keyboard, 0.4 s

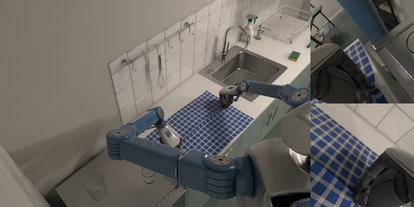R 412 1403 1318, 0 100 0, -68 0 73, 0, tips 21 54 177, 30 73 179, 6 70 178, -17 70 173, -39 73 155. L -1 1403 935, 0 100 1, -68 -1 74, 0, tips 21 -55 178, 30 -74 179, 5 -71 178, -18 -70 172, -39 -73 155. Camera 1425, -4 72 70, 100 6 0

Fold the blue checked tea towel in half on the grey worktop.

R> d1 r14 s1 L> d3 r13 s1
